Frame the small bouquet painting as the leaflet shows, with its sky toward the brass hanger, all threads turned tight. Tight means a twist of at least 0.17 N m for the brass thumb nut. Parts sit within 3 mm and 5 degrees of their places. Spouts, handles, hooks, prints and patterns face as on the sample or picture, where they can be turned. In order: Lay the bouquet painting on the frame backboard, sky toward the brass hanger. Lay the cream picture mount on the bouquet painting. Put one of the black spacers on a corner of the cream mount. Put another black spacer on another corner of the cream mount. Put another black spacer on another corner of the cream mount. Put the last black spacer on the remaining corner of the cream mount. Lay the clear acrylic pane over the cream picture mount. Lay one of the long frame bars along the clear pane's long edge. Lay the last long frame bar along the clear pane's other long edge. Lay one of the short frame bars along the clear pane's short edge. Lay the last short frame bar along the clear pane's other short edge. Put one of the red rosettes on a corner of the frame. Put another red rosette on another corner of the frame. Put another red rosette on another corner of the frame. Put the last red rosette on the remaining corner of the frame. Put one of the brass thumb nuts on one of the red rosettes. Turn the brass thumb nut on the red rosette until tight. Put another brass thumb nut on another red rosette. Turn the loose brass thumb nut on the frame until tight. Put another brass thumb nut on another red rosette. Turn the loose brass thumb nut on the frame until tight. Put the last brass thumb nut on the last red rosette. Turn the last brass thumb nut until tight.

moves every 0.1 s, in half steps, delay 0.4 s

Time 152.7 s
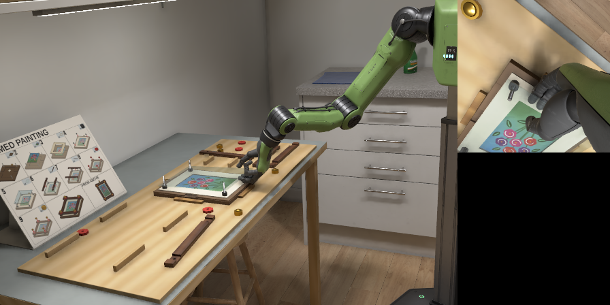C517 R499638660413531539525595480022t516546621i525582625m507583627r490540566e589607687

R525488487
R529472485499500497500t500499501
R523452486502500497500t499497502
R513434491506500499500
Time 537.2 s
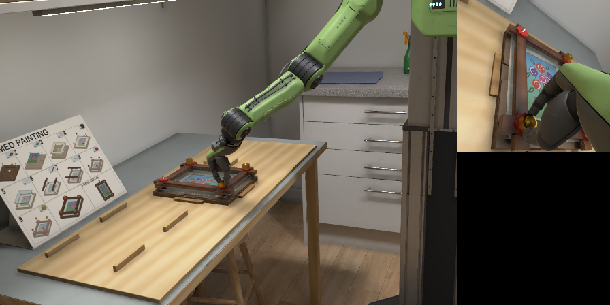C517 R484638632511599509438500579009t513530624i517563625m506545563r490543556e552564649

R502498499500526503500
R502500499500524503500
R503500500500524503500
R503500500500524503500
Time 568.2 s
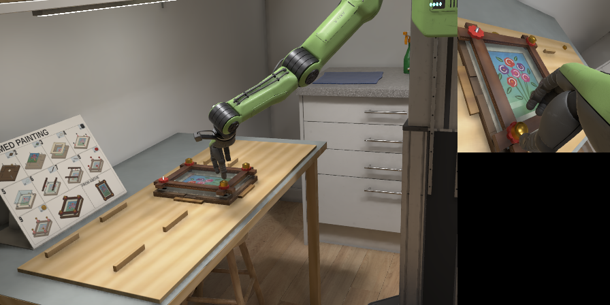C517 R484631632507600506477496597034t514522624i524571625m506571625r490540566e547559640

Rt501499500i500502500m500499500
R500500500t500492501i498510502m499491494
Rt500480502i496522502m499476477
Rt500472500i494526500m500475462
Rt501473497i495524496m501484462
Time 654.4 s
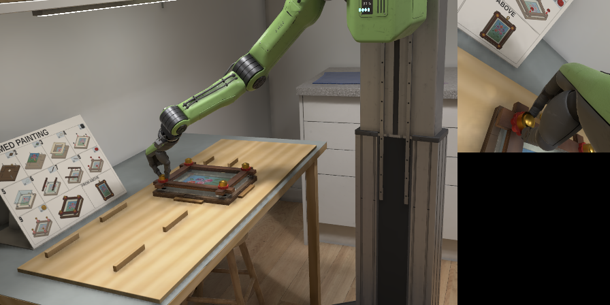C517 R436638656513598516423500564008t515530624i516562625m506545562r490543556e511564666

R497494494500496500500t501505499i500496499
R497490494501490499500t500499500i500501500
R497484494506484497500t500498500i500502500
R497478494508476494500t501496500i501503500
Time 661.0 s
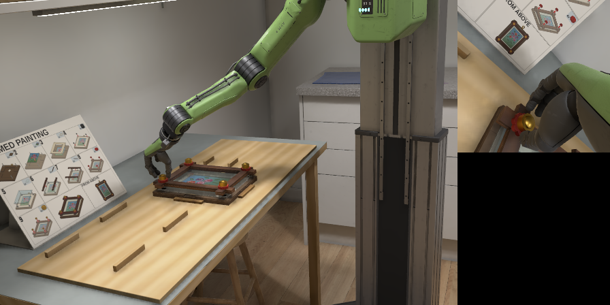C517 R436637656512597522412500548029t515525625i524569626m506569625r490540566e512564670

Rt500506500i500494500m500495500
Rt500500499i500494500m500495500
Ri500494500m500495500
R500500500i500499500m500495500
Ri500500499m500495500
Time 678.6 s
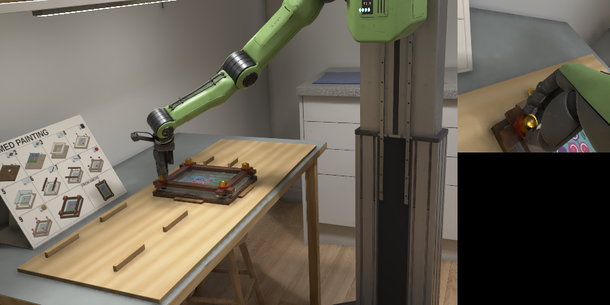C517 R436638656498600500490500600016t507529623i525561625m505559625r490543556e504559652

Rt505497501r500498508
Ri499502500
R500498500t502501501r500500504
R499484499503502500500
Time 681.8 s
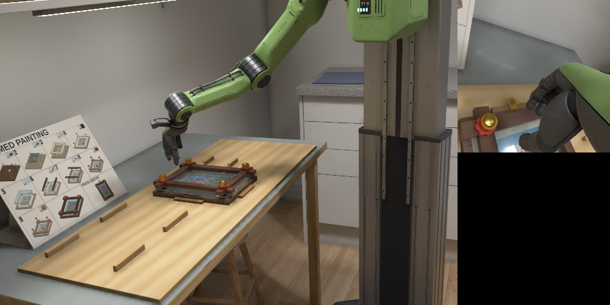C517 R448627671503600506469495595034t514522625i524571625m506571625r490540566e519565683

R498498496
hold
hold
hold
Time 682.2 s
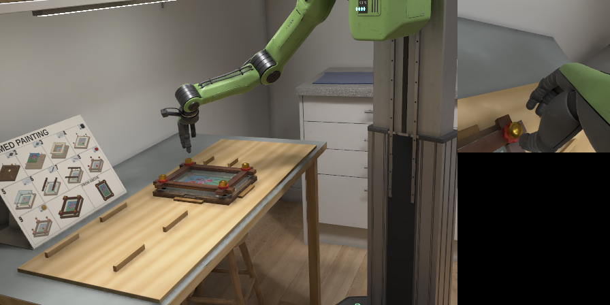C517 R455627695503600506481495598034t514522625i524571625m506571625r490540566e526565695

hold
R499512497497500501500
R497524493496498500500
R497518493
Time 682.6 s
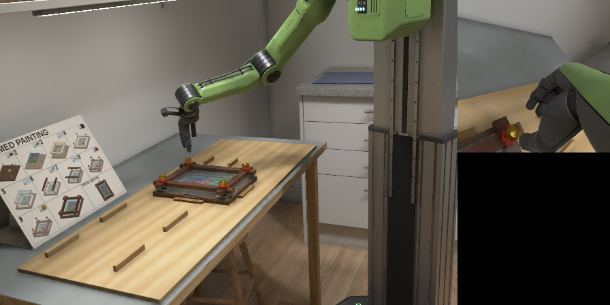C517 R455627694504600506481495598034t514522625i524571625m506571625r490540566e526565694

R499506497
hold
hold
R500510500499492502500
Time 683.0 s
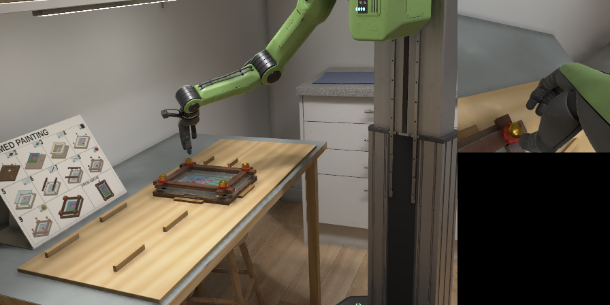C517 R454630693504600504480497598034t514522625i524571625m506571625r490540566e526566693

R497520501497486501500
R499526502497490501500
R500526500496498502500
R501524498496500502500
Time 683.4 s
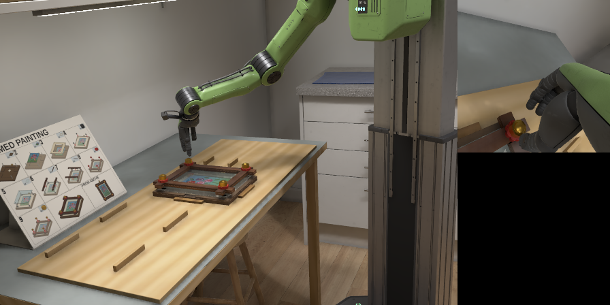C517 R454631693503600503479497598034t514522625i524571625m506571625r490540566e526566693

R501518498
R500512500499500502500
R500506500
hold
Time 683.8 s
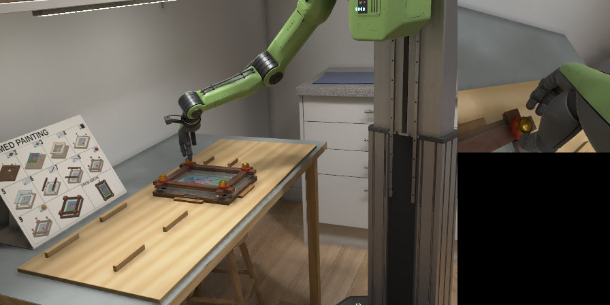C517 R454636693502600501474500596034t514522625i524571625m506571625r490540566e527567693

R501500498500500500500
hold
R500500500
Rt501505500i500496500m500497501
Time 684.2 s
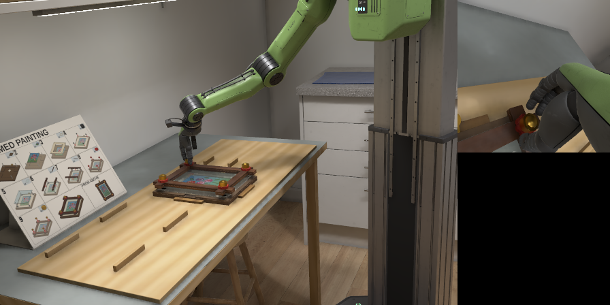C517 R454639693502600500474501596034t514522625i524571625m506571625r490540566e527567692

Rt501506500i500495500m500496501
Rm500496500
Rt500505500i500495500m500494500
Rt500502500i500495500m500494500
Rt500500499i500495500m500495500
Rt500499500i500495500
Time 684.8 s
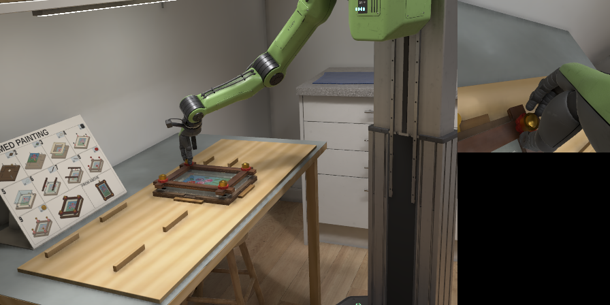C517 R454639693502600500474501596027t515526625i524568625m506568626r490540566e527567692

Ri500495500m500499499
Rt501510498i499497499m500495498r500500499
Rt502520495i498494498m500492497r500500497
Rt502520494i498494497m500491497
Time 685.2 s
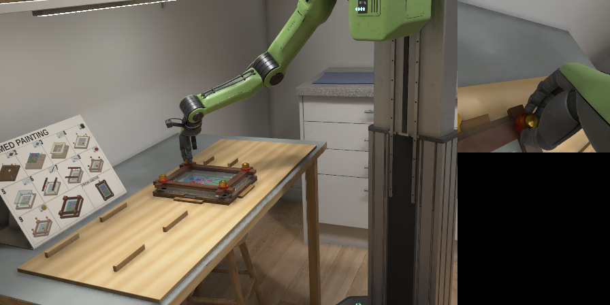C517 R454639693502600500474501596021t515526625i524562626m506563626r490540566e527567692

Ri499492497m499490496r500500497
Rm499489496r500500497
hold
Rt503521493i498491497m500488495r500500497
Rt503523492i498490496m500487494r500500497
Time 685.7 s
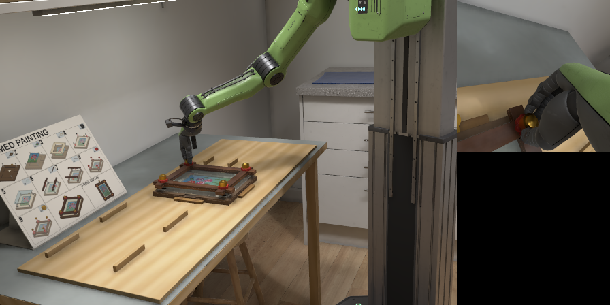C517 R454639693502600500473500596018t515529624i524561625m506563626r490540562e527567692

Rt503524492i498489496m500486494
Rr500501497
Rm499486494
hold
Rt503525491r500501499
hold
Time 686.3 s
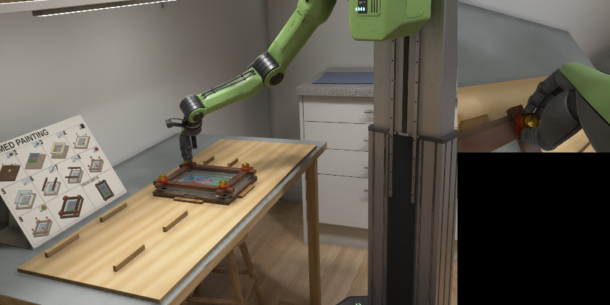C517 R454639693502600500474500596018t515529624i524561625m507563626r490540558e527567692

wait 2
R499500497498510503500
R499500497499520506500
R499500497499522506500
R501502498500522504500
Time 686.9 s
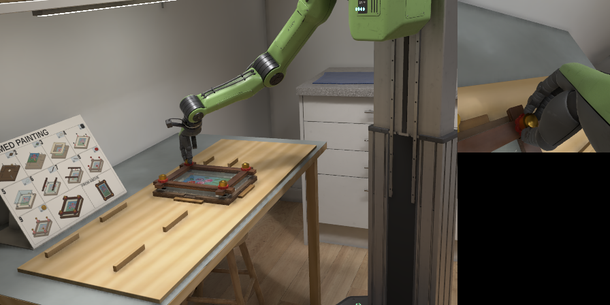C517 R454639693502600500474500596018t515529624i524561625m506563626r490542556e527567692

R501502498499524502500t507525491m499485493r500501500
R499500497498526499500
R499500497499526497500
R501500498499524497500t510524492
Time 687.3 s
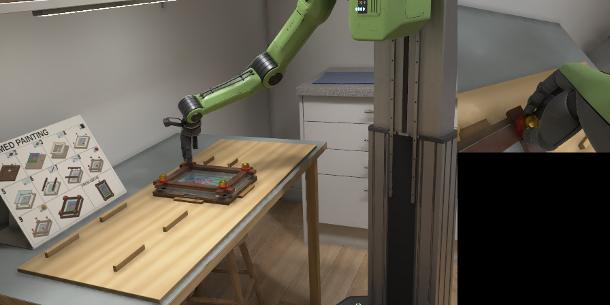C517 R454639693497600499488501599018t512529624i524560625m507564626r490542556e526567690

R501500498499522497500
R501500498499518497500
R501500498499516497500i498493497m498483492
R502500497499516497500
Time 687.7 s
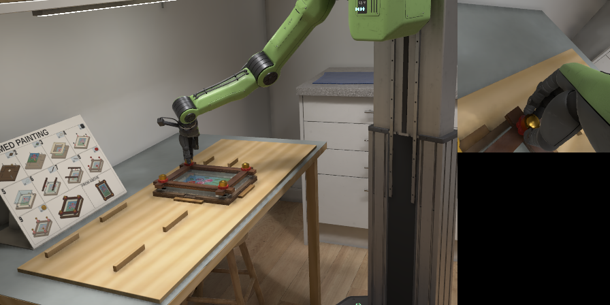C517 R454639693498600499506501600018t512530624i524559625m507565626r490543556e521565685

R500500496498518499500
R499500497500520500500
R500500496499522502500
R502500497501522503500
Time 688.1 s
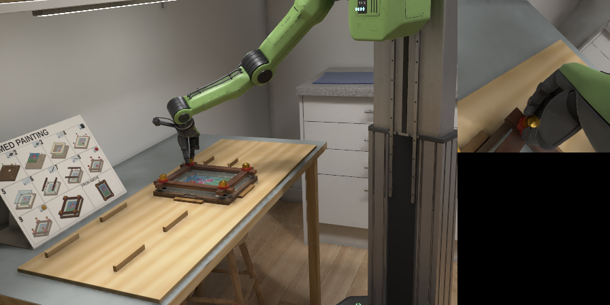C517 R454639693500600499519501598016t514530624i524559624m505564626r490543556e517562681

R502500497501514503500
Rt510523492m500482492
hold
hold
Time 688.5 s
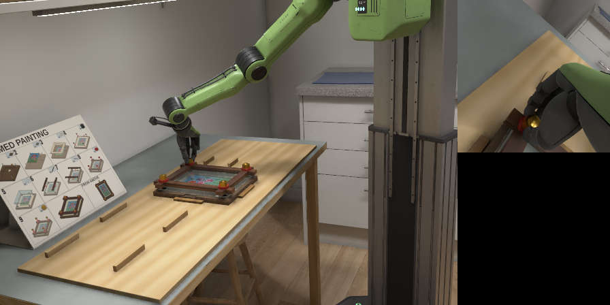C517 R454638693499600500533501594016t512531624i523559624m505565626r490543556e513559677

Rt505512497i499496499m500491496
Rt499500500i500499500m500499500
Rt500498500i500502500m500502500
Rt500497500i500503500m500503500
Rt501496500i500504500m500504500
Rt501493500i500508500m500507500r500499502
Rt502494500i500510500m501505499r500499505
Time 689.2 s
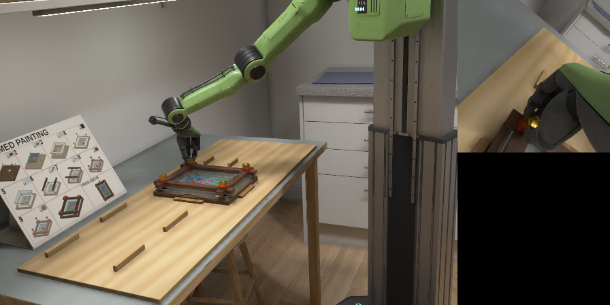C517 R454638693498600500535501594018t512530624i524559625m505565626r490543556e513559676

Ri499510500r500499505
Rt502498500i500505500r500499505
Ri500501501r500499505
Rr500499504
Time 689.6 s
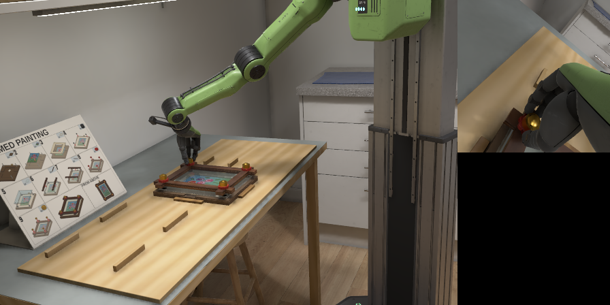C517 R454639693498600500535501594030t513524624i524566625m505571626r490542557e513559676

R500500500r500499503
hold
hold
hold
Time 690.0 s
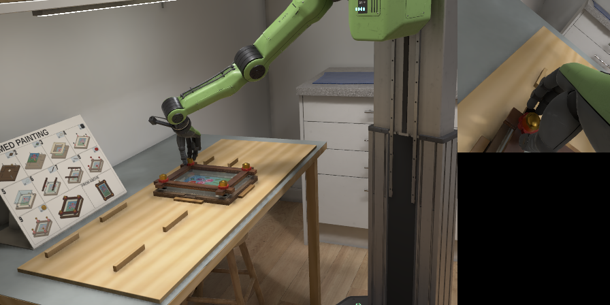C517 R454639693498600500535501594037t515521624i524573625m506573625r490541564e513558676

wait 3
R500480500503500499500t500493500i500507500m500507500
R498462499507498497500
R498458499505488496500
R499464497503476495500
R500472496501468494500
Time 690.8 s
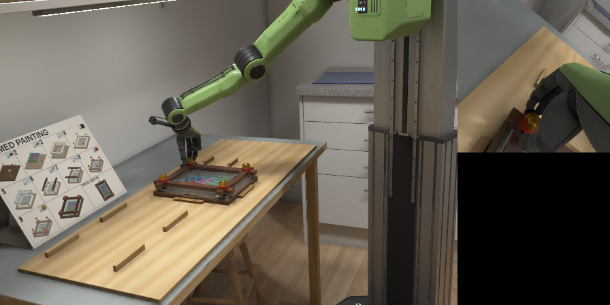C517 R454638693498600500535501593037t515521624i524573626m506573625r490540566e513559676

R501478494500464493500
R505482491500464493500
R508482491501464491500
R511482490501464491500
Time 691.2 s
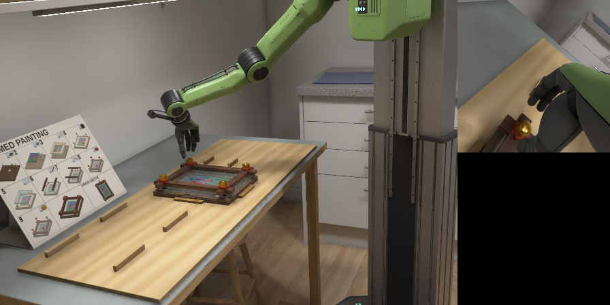C517 R454630693501600503524497597050t515515624i524579626m506580625r490540566e517562683

R514482488501464491500
R517482487502466492500
R520480486502466492500
R523480486503464490500
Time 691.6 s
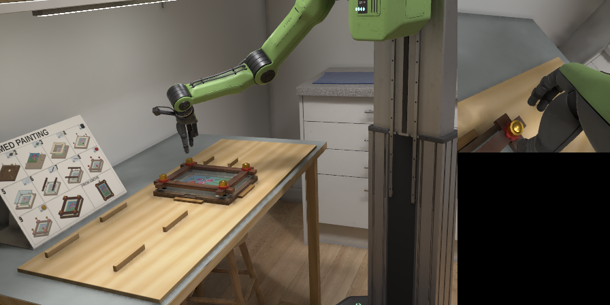C517 R455626691506600504496496600050t515514624i524579626m506580625r490540566e523564690

R524480484504464489500
R526480483504466489500
R529480482503466490500
R533480484504466489500
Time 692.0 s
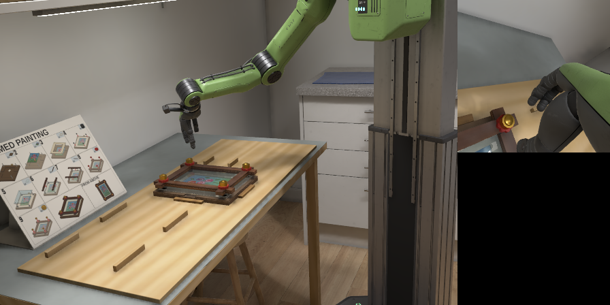C517 R459621689511599508470495595050t515514624i524579626m506580625r490540566e528566696

R534480486504466489500
R534480486504466489500
R534482486503468490500
R529486487504474493500
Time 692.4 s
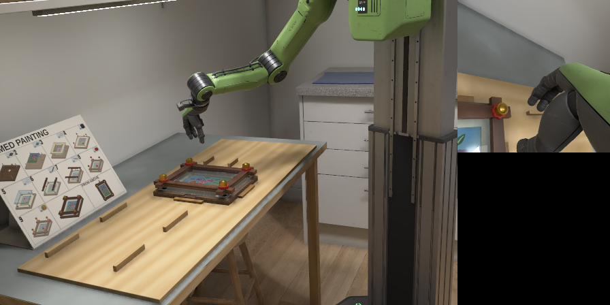C517 R466617685515598515446496584050t515514624i524579626m506580625r490540566e533566702

R522488490504482493500
R513494494502490497500
hold
hold
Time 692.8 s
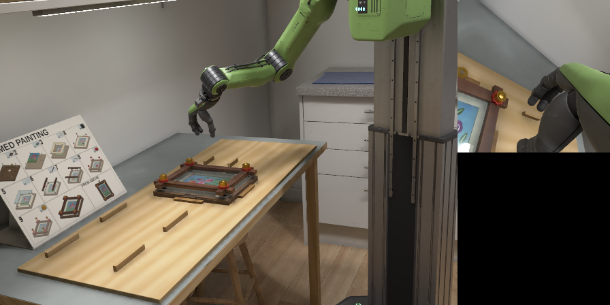C517 R473613683518596522427498568050t515514624i524579626m506580625r490540566e537566708

hold
hold
hold
hold
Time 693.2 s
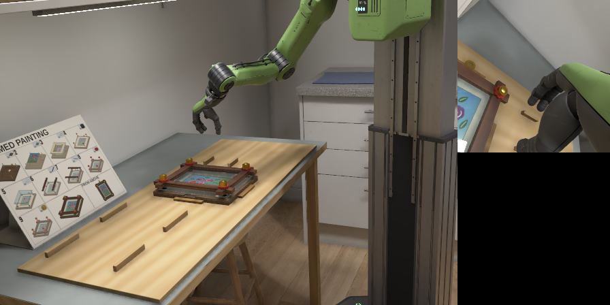C517 R475611682518595525422499563050t515514624i524579626m506580625r490540566e538566708

hold
hold
hold
hold
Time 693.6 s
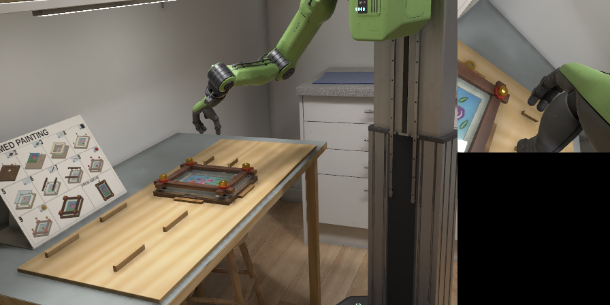C517 R475611682518595525422499563050t515514624i524579626m506580625r490540566e538566708

hold
hold
hold
hold
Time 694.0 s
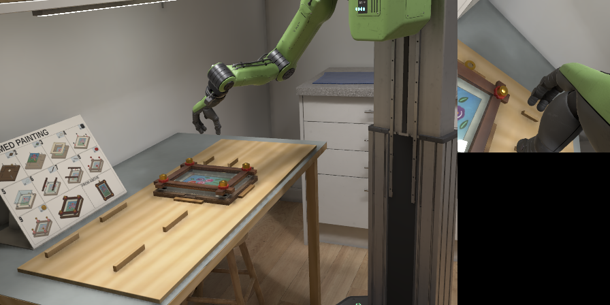C517 R475611682518595525422499563050t515514624i524579626m506580625r490540566e538566708

done
